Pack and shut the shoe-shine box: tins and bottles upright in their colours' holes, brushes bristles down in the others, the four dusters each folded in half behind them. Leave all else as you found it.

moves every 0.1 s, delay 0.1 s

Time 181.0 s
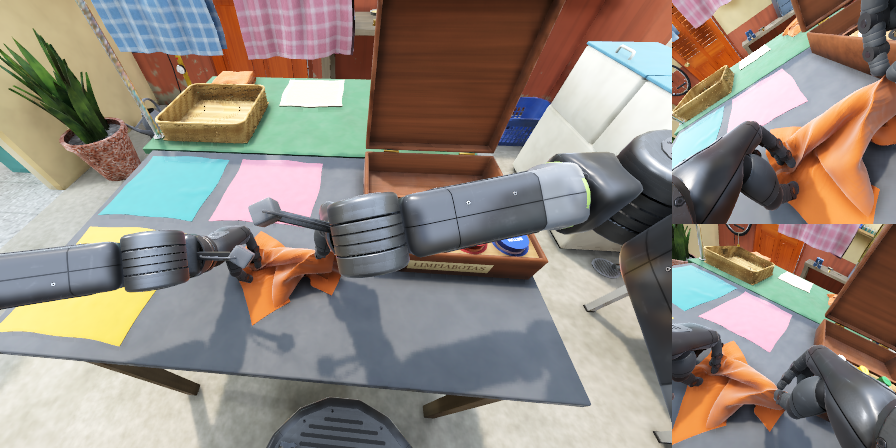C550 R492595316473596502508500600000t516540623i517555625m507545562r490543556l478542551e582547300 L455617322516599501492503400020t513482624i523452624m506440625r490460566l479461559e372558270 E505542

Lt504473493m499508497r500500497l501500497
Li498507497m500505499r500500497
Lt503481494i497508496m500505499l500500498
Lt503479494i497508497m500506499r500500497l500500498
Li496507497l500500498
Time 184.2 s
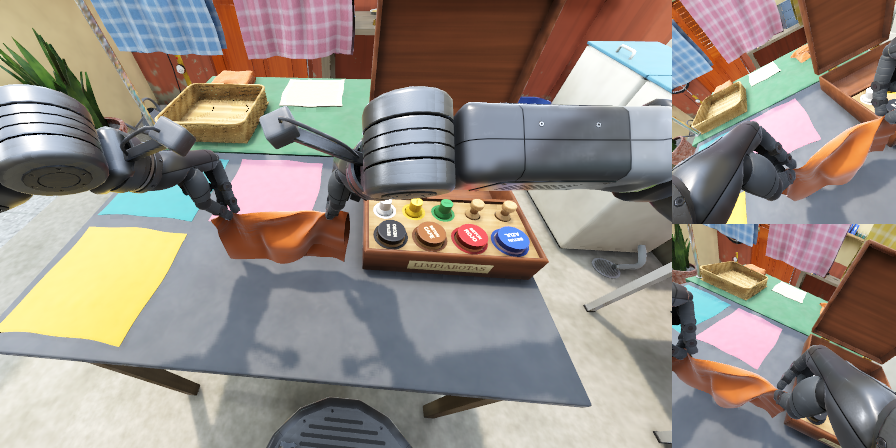C550 R497575321470595502508500600000t515540623i517555625m507545562r490543556l478542551e589537295 L455577325525597498492500400000t516466623i524454624m504456622r490457556l478459551e370546267 E505542

L501495500
R501498499
hold
hold
hold
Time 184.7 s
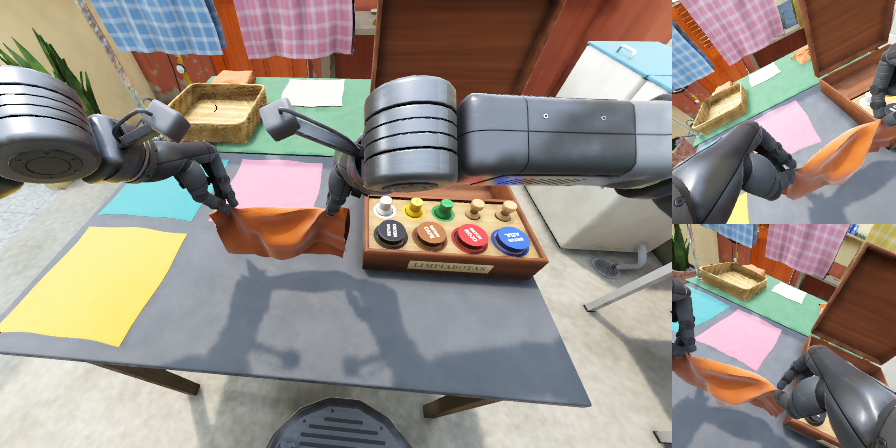C550 R497574322470595502508500600000t515540623i517555625m507545562r490543556l478542551e589536295 L455575325525597498492500400000t516466623i524454624m504456622r490457556l478459551e371546268 E505542

hold
hold
hold
hold
hold
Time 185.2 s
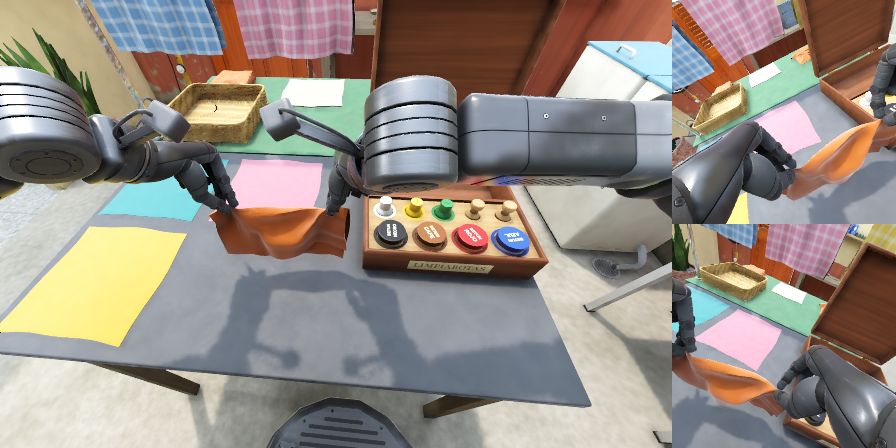C550 R497574322470595502508500600000t515540623i517555625m507545562r490543556l478542551e589536295 L455575325525597498492500400000t516466623i524454624m504456622r490457556l478459551e371546268 E505542

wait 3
R502498500 L501497500
R503496502 L503495502
R505493505501500499500 L505493505501500500500
R507490507 L506491508
R508488510502500500500 L508487510502500500500e506492510
